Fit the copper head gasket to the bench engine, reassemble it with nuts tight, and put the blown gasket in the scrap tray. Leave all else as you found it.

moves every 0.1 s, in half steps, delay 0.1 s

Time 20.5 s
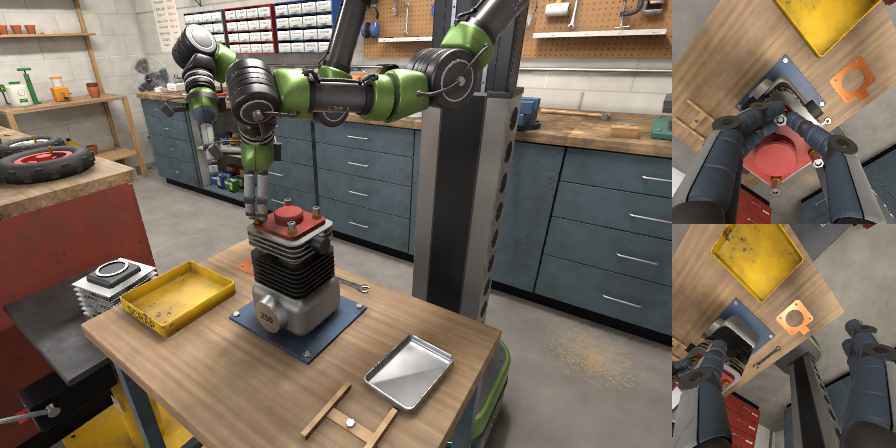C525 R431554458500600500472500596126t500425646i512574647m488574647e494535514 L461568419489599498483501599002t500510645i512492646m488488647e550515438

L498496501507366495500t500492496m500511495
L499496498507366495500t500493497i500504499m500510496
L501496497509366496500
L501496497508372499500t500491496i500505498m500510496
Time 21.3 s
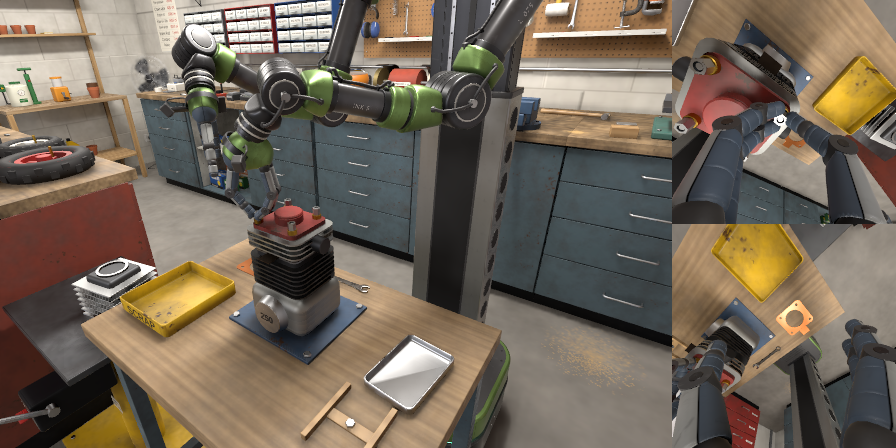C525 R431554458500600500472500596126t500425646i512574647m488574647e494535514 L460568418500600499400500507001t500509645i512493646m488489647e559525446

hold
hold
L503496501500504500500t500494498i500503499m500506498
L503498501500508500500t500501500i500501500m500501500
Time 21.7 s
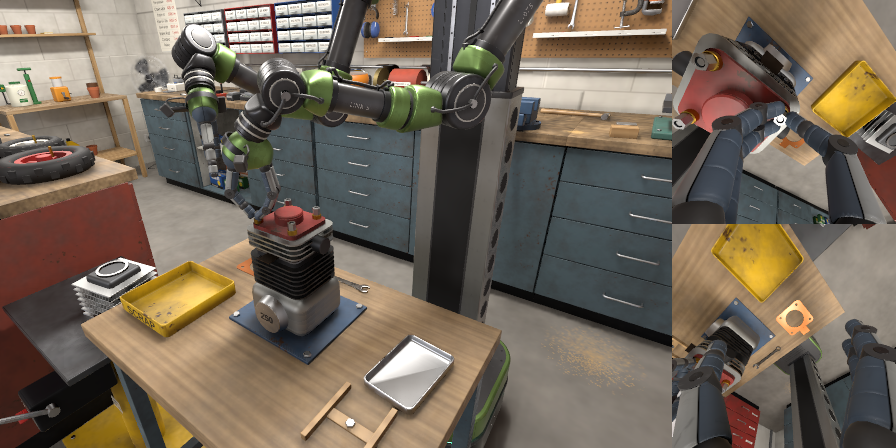C525 R431554458500600500472500596126t500425646i512574647m488574647e494535514 L460568418500600498400500505001t500509645i512492646m488489647e559525446

L502498504498520501500t500502500i500499500m500498500
L503498503498534501500t500503500i500498500m500497500
L504498505496564500500t500504500i500496500m500496500
L507500506494592500500t500506500i500494499m500494499
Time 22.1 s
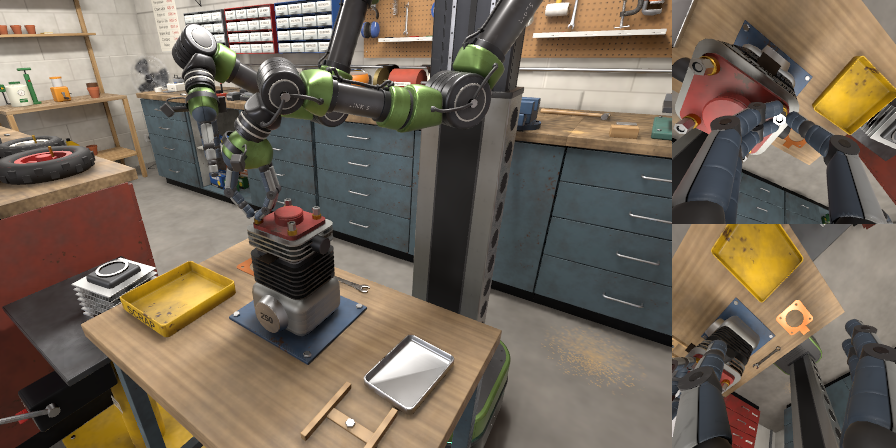C525 R431554458500600500472500596126t500425646i512574647m488574647e494535514 L460568418499600498401500513005t500511645i512490646m488487647e559524446

L507500506493612503500i500493500m500496500
L507498506494620507500t500504501i500493500
L508498503495622509500i500497501
L507496501497622508500
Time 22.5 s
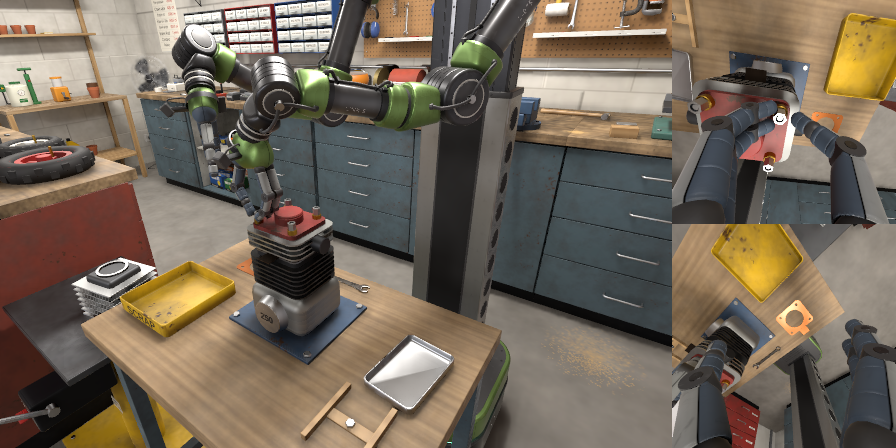C525 R431554458500600500472500596126t500425646i512574647m488574647e494535514 L461568419497600495423501563017t500517645i512483646m488483647e557522443

L508498499497622508500t500501500i500501500
L507496501499616509500
L507498501500584506500
L505496502502548504500
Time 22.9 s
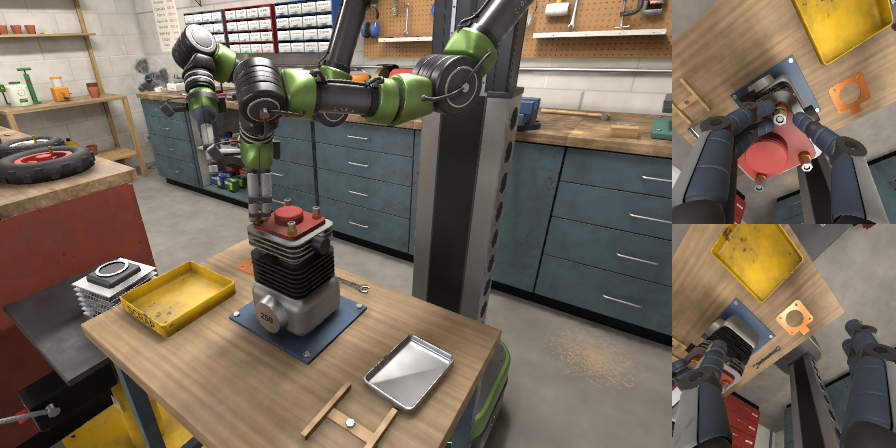C525 R431554458500600500472500596126t500425646i512574647m488574647e494535514 L461568419489599497480501598019t500518646i512482647m488482647e551515438

hold
L504498500
hold
hold
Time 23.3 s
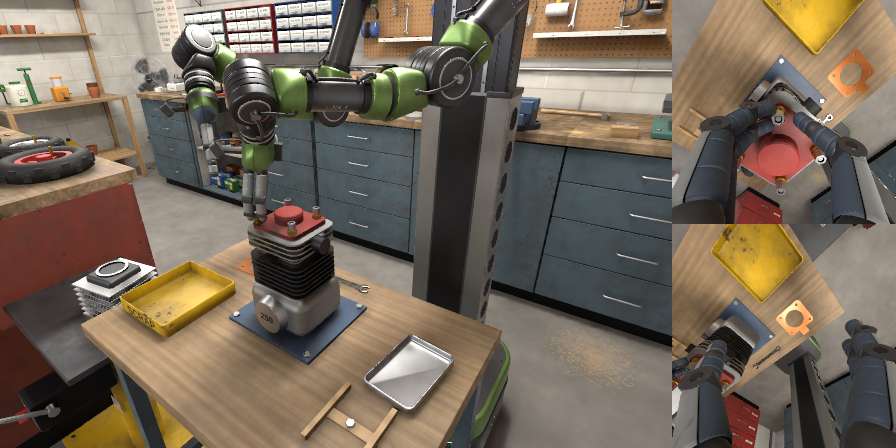C525 R431554458500600500472500596126t500425646i512574647m488574647e494535514 L462568420487599500501500600019t500519646i512482646m488482647e548513437

L503500497500540504500t500495500i500505500m500506500
L505500496500576506500
L505498496500576506500t500495500i500505500m500506499
L506498500t500495500i500505500m500506499
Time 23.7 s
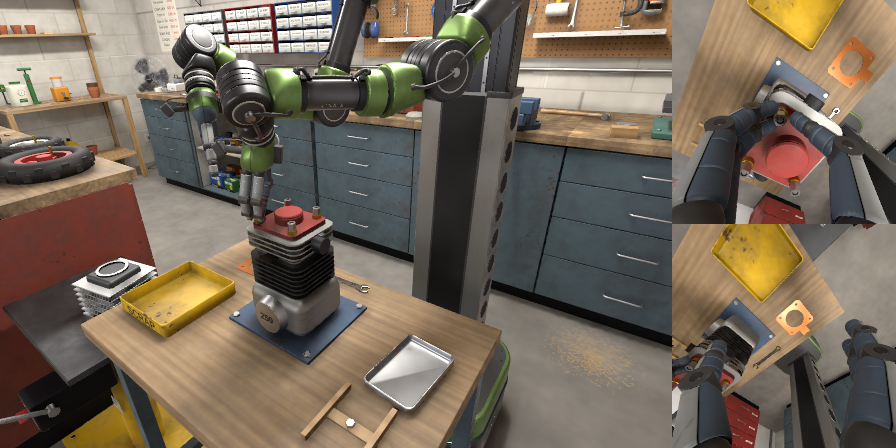C525 R431554458500600500472500596126t500425646i512574647m488574647e494535514 L462569419486599503524500597011t500515646i512486647m488487647e546510435

Lt500495500i500505500m500501500
L505498502500492500500t500499500i500505500
L503498503498450496500i500505500
L500498504500406494500i500506499
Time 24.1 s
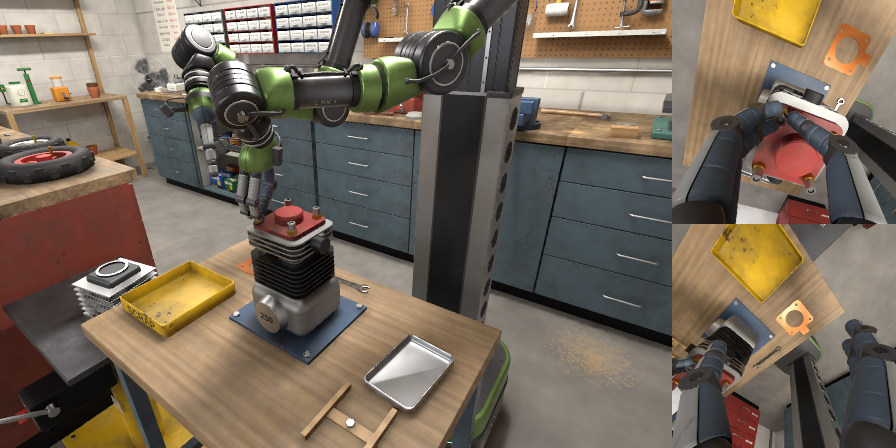C525 R431554458500600500472500596126t500425646i512574647m488574647e494535514 L462568419485599505534500594006t500512646i512490647m488488647e543506434

L500498504501372491500t500494498i500503498m500504498
L500498504502358490500t500489495i500505497m500509496
L500496504505352491500t500485493i500507496m500513494
L499496503508352492500i500509496m500512496
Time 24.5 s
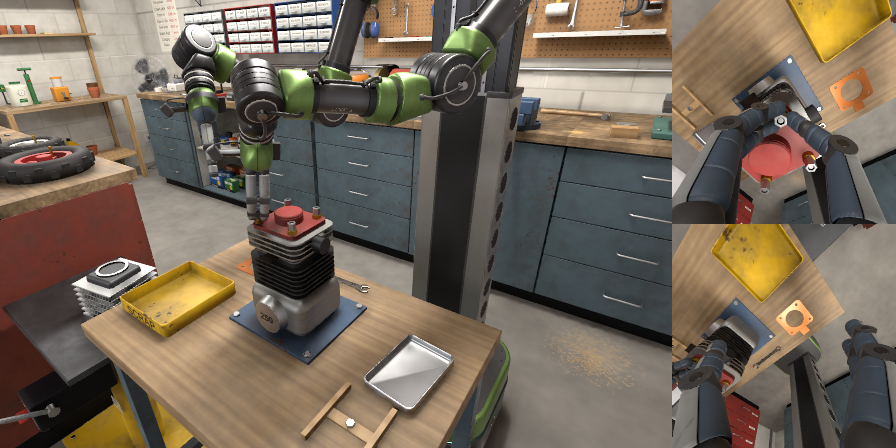C525 R431554458500600500472500596126t500425646i512574647m488574647e494535514 L461569419491599496468501595002t500510645i512493646m488488647e551516438

L498496501508350494500
L499496498509352496500m500512495
L501494497510352498500i500507497
L504494498511358500500i500506497
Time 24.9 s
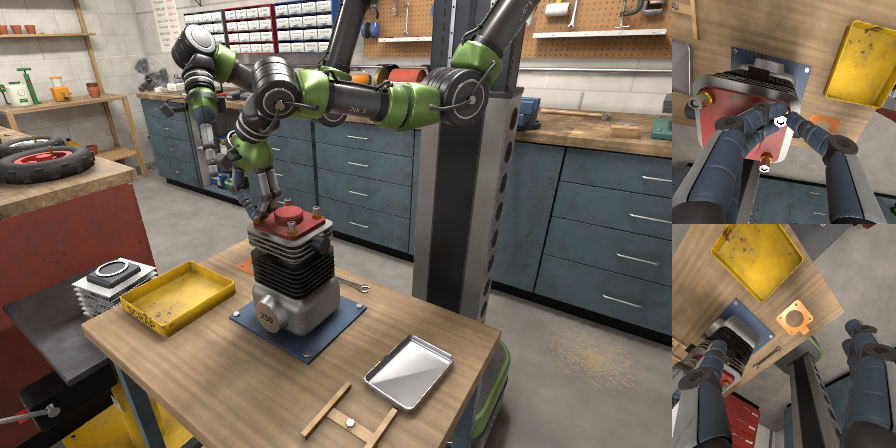C525 R431554458500600500472500596126t500425646i512574647m488574647e494535514 L461569418500600496409501541000t500509645i512495645m488489647e557522443

L502494499508396503500
hold
hold
hold
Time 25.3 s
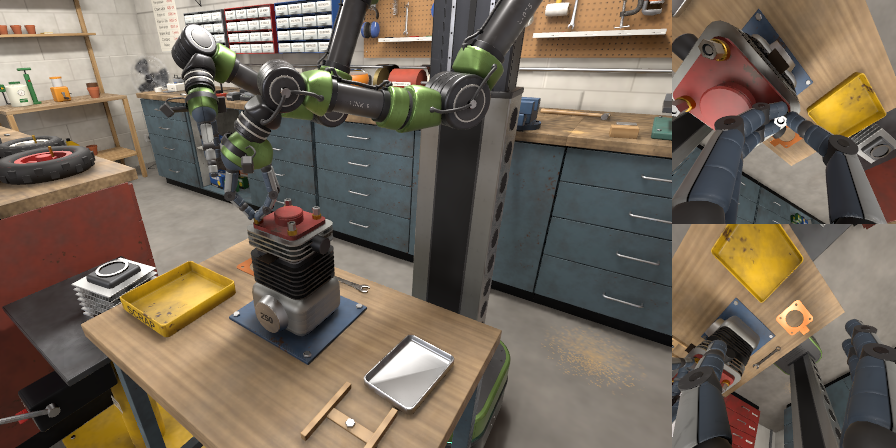C525 R431554458500600500472500596126t500425646i512574647m488574647e494535514 L461568418500600500401500488000t500510645i512495645m488490646e560525447

hold
hold
L503496503498502501500t500493497i500503499m500505498
L503498503498506501500t500501500i500501500m500501500
L503498503498518501500t500502500i500499500m500499500
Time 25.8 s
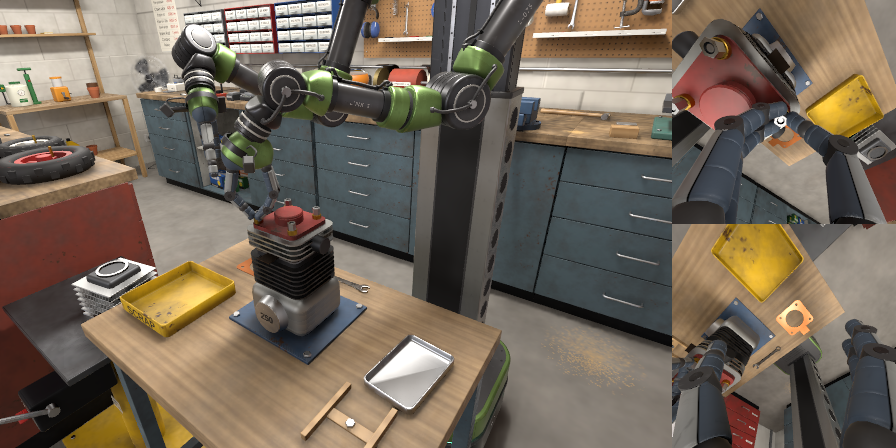C525 R431554458500600500472500596126t500425646i512574647m488574647e494535514 L461568418500600500401500487001t500510645i512495645m488489646e560525447

L504498505498534501500t500503500i500497500m500497500
L502498506496568500500t500503500i500496500m500496500
L503498507494602500500t500506500i500491500m500493500
L503498507491626504500i500489501m500496500
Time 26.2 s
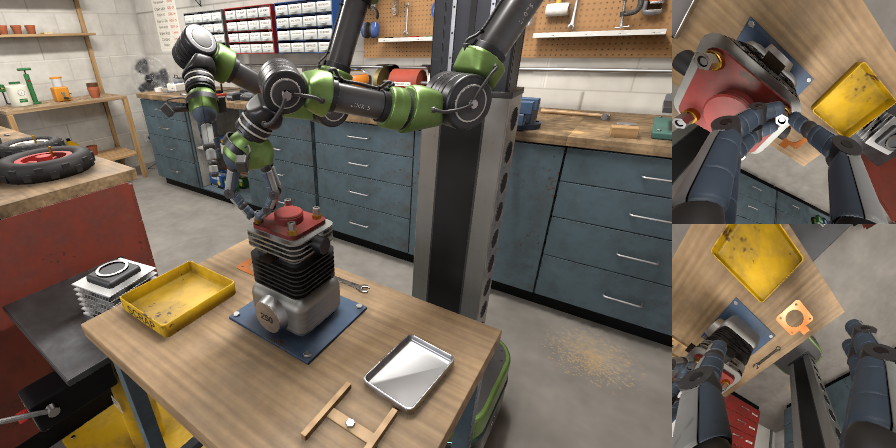C525 R431554458500600500472500596126t500425646i512574647m488574647e494535514 L461568418500600498401500510008t500514645i512491645m488486647e560525446

L505498507492636506500i500490501
L505496502492638508500i500495501m500499500
L505498502495640509500i500499500
L506496500498640510500i500501500
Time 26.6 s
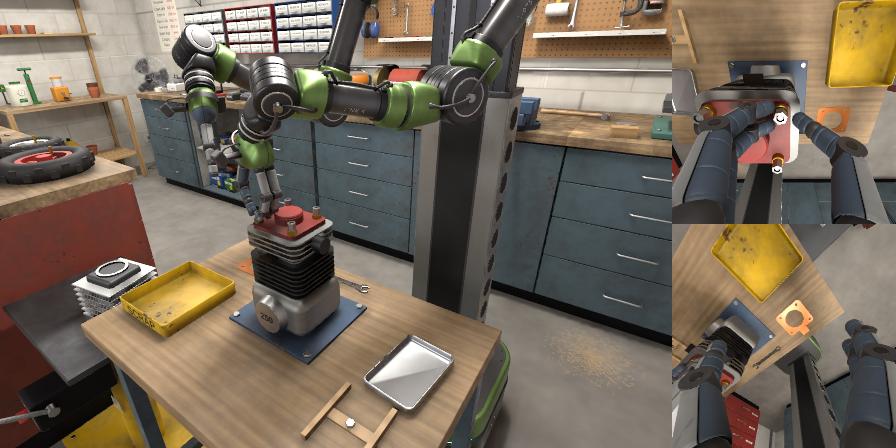C525 R431554458500600500472500596126t500425646i512574647m488574647e494535514 L461568419495600494434501575019t500518645i512481646m488483646e556522442

L507496501500634511500
L507496501501596508500
L505496502500554504500
hold
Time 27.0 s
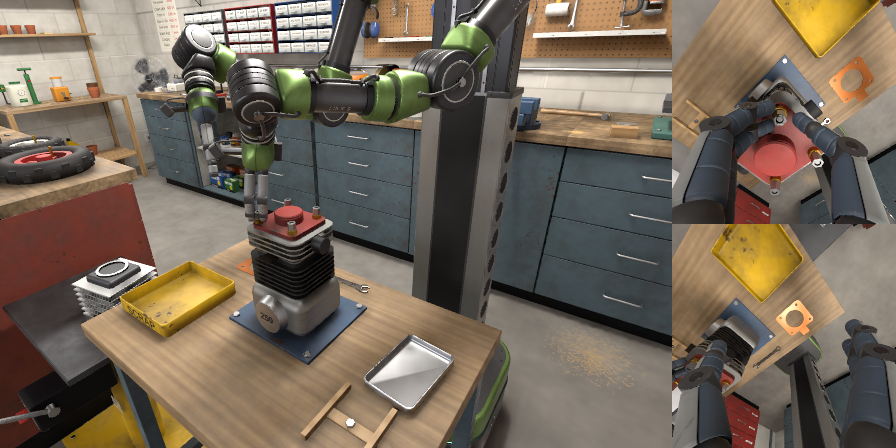C525 R431554458500600500472500596126t500425646i512574647m488574647e494535514 L462568419487599500496500600018t500518645i512482646m488483646e549514437

hold
L504498500500500500500
hold
L504500498501522502500t500496500i500504500m500505500
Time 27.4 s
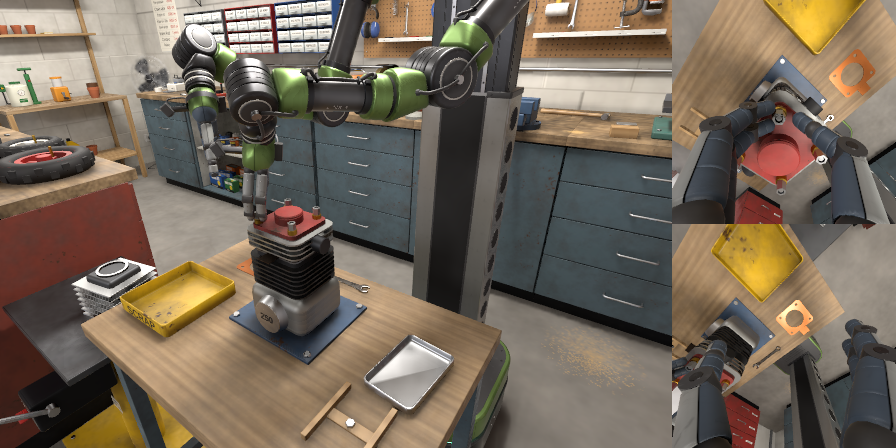C525 R431554458500600500472500596126t500425646i512574647m488574647e494535514 L462568420487599500501500600018t500518645i512482646m488483646e548513437

L505500496502562504500
L505498496502578506500t500496500i500505500m500505500
L506496498502560506500t500496500i500505500m500505500
L505498502t500496500i500505500m500505500
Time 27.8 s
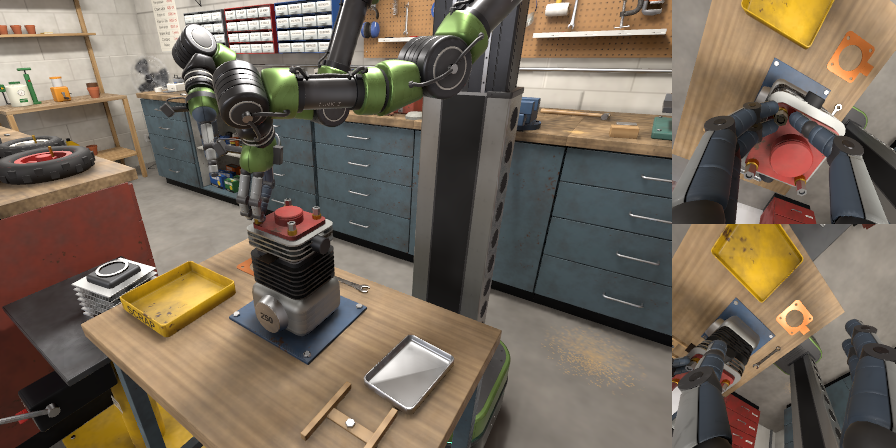C525 R431554458500600500472500596126t500425646i512574647m488574647e494535514 L462568419486599504530500595010t500514645i512486646m488488647e545508435

L505498502500506500500t500496500i500505500m500501500
L503498503499472498500t500496500i500505500m500499499
L500498504498428494500t500501500i500505500
L500498504499388492500t500499500i500503500m500501500
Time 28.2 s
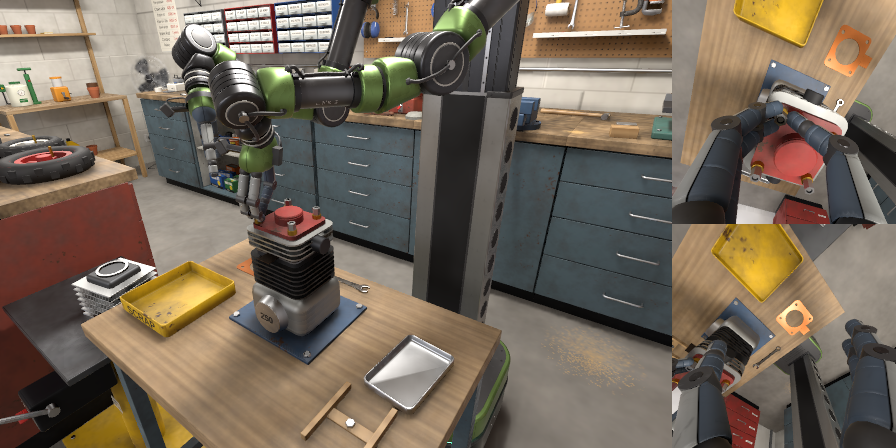C525 R431554458500600500472500596126t500425646i512574647m488574647e494535514 L462568419486599505530500595004t500511646i512491647m488488647e543507434

L498498505501364491500t500494498i500504498m500506499
L500498504504354490500t500488495i500506496m500510497
L499498503507352491500t500485493i500509495m500513494
L498496501508352492500t500487493i500507496m500513494
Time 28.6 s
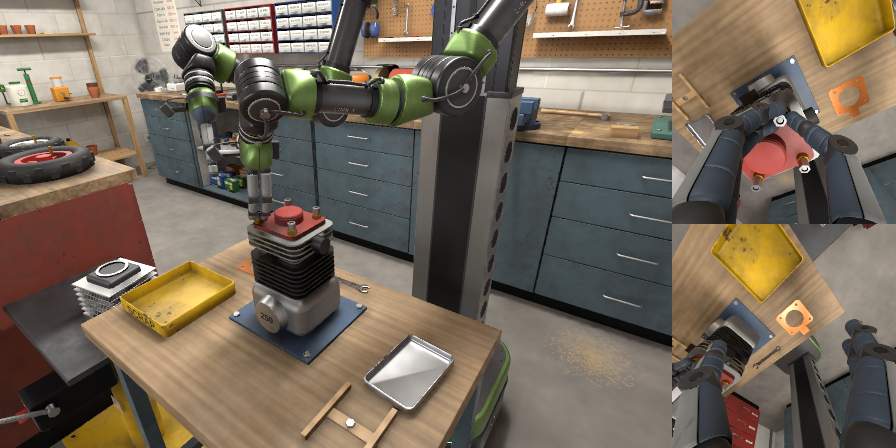C525 R431554458500600500472500596126t500425646i512574647m488574647e494535514 L461568419492600495458501591001t500510645i512494645m488488647e552517439

L499496498508352494500t500487494i500506498m500514495
L501496497510352498500i500505498m500514494
L503494497509352501500
L504494498507378501500
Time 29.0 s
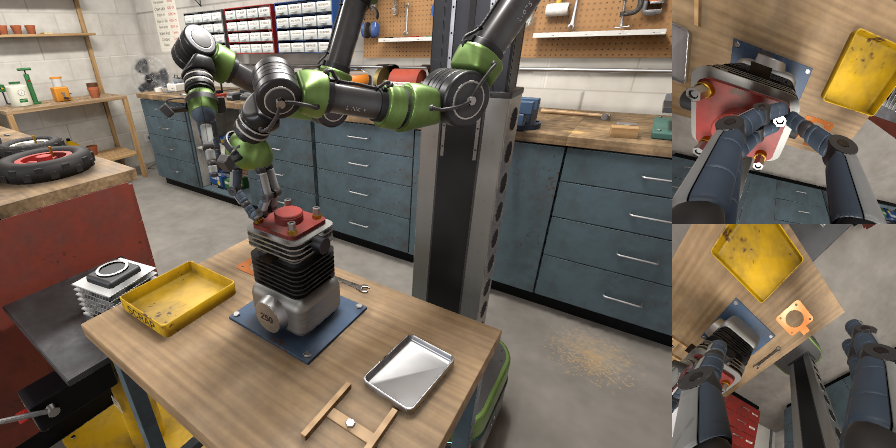C525 R431554458500600500472500596126t500425646i512574647m488574647e494535514 L460568418500600497405501530000t500510645i512496645m488489647e558523444

L504494500505422502500
hold
hold
Li500504499
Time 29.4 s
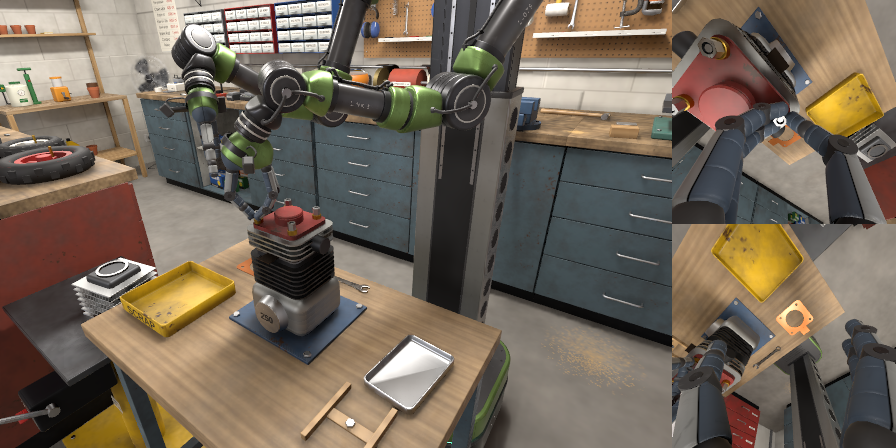C525 R431554458500600500472500596126t500425646i512574647m488574647e494535514 L460568418500600501401500487000t500510645i512496645m488489647e560525447

L503496503
hold
hold
hold
L503496503497502499500t500490496i500502499m500510496
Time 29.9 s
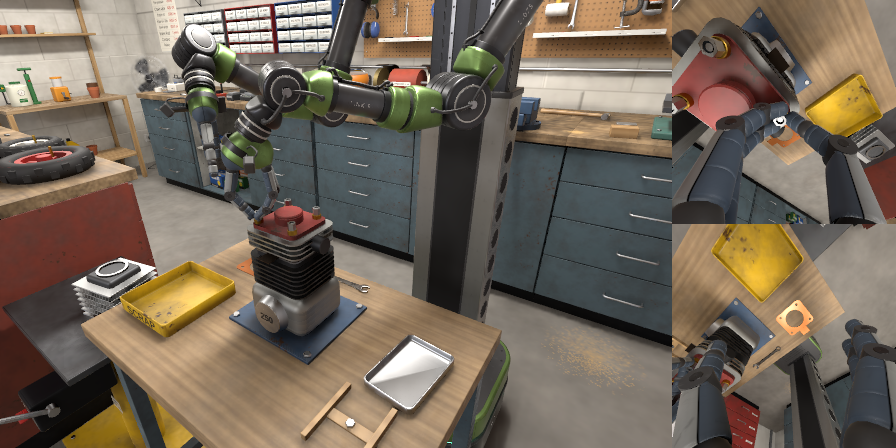C525 R431554458500600500472500596126t500425646i512574647m488574647e494535514 L460568418499600500401500486000t500510645i512496645m488489647e560525447

L503498503497508499500t500497499i500501500m500503499
L504498505497518499500t500501500i500499500m500499500
L504498505497536499500t500502500i500498500m500498500
L505498507496570500500t500503500i500497500m500497500
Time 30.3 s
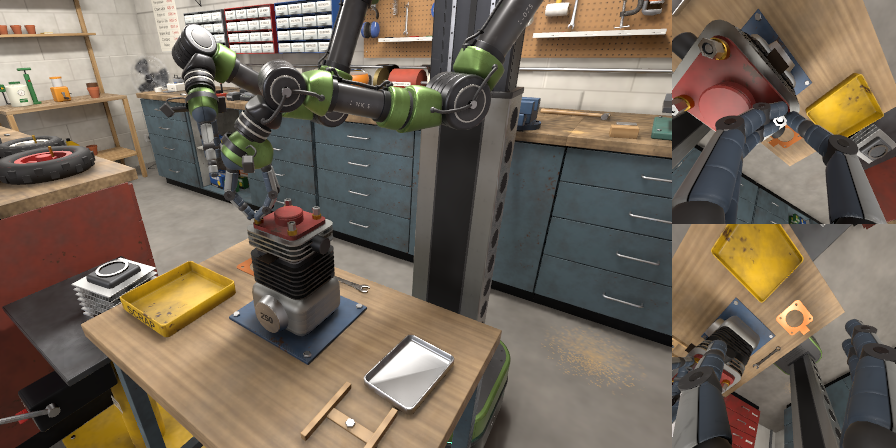C525 R431554458500600500472500596126t500425646i512574647m488574647e494535514 L460568418500600499401500489002t500511646i512495646m488488647e560525447

L503500507494602500500t500504500i500495500m500496500
L504498509491626504500t500507500i500488501m500495500
L506498508492638506500t500505500i500487501
L507498506492640508500i500488501m500498500
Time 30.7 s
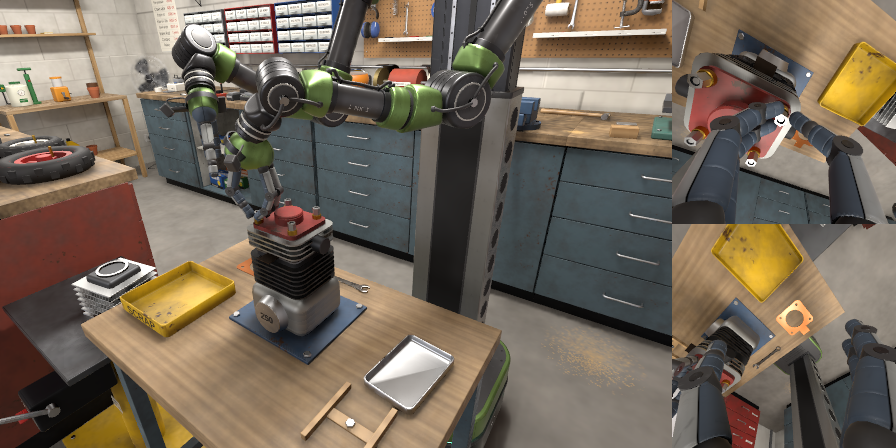C525 R431554458500600500472500596126t500425646i512574647m488574647e494535514 L461568419499600496406501535012t500516646i512490645m488484647e558524445

L508498503495642509500i500495501
L506498500496640510500i500501500
L506496500498634512500
L506496500501596508500
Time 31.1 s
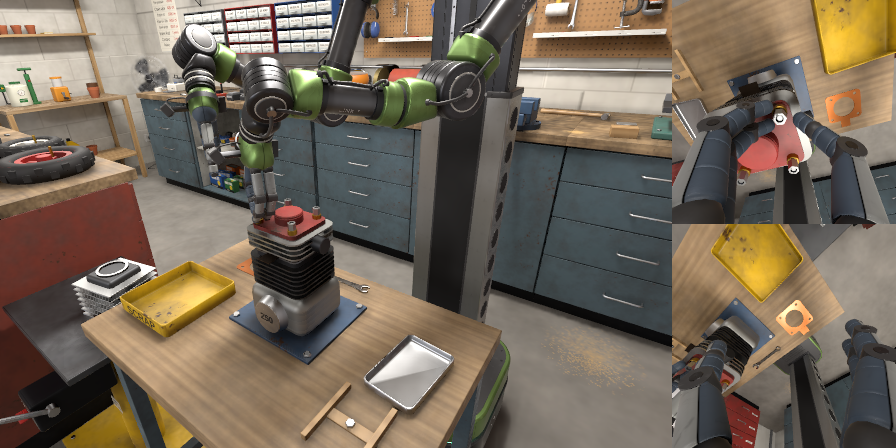C525 R431554458500600500472500596126t500425646i512574647m488574647e494535514 L461569420492600495459501591020t500519646i512480647m488483647e553518440

L505496502502554504500
Li500501500
hold
hold
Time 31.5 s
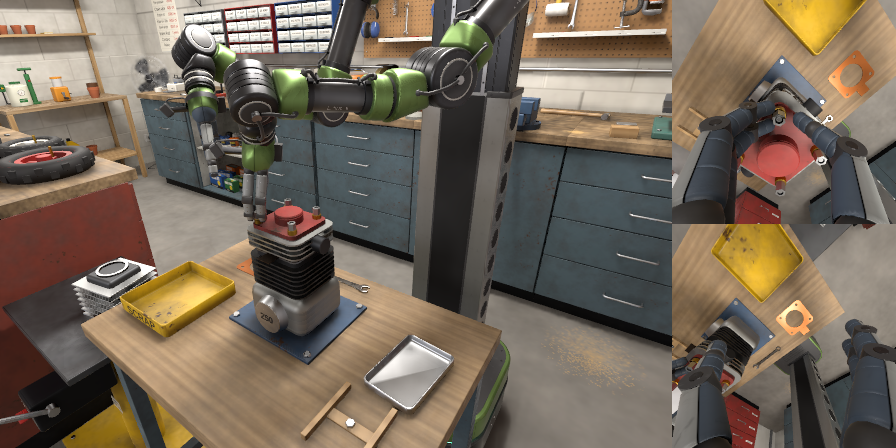C525 R431554458500600500472500596126t500425646i512574647m488574647e494535514 L462568420487599500501500600019t500519646i512482646m488483647e548513437

hold
L505498496500540504500t500495500i500504500m500505500
L507498495500576506500
L507496495500576506500t500495500i500505500m500506500
